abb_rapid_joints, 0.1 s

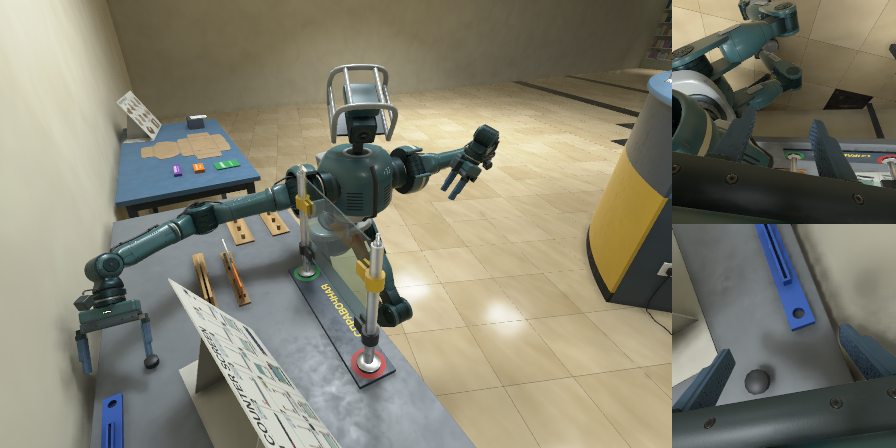R joints 125 101 -112 52 108 -66 132, 343 -785 72, 67 -6 -74, -10 -100 -1, 110. L joints 129 82 -92 130 141 -99 -50, 237 243 211, -16 -40 -90, 94 -35 -1, 56. Torso joints 234. Base. Camera 996 -573 721, -76 39 -52, 45 89 0
T_ROB_R: MoveAbsJ [124.8,101.1,-111.6,52.1,107.6,-66.1,132.5], vmax, fine, tool0;
T_ROB_R: g_MoveTo 110.0;
T_ROB_L: MoveAbsJ [129.4,82.4,-91.8,130.0,141.2,-99.2,-50.0], vmax, fine, tool0;
T_ROB_L: g_MoveTo 56.2;
Set_torso [234.1];
Set_base [0.0,0.0,0.0];

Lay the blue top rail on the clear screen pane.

T_ROB_R: MoveAbsJ [124.2,98.1,-118.2,50.0,113.6,-61.6,131.3], vmax, fine, tool0;
T_ROB_L: MoveAbsJ [129.4,82.3,-91.8,129.9,141.2,-99.2,-50.0], vmax, fine, tool0;
Set_base [-0.1,0.1,0.0];
